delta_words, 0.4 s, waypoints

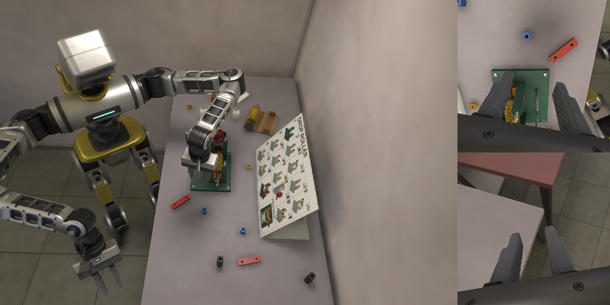R -266 931 219, 30 80 -52, -87 0 -50, 29. L -44 934 584, -1 100 0, -97 -1 24, 49. Base. Camera 1166, 5 80 59, 100 -6 0

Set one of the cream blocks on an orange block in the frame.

R right 2 ccw 1 L right 1 tipaway 0 B519502647
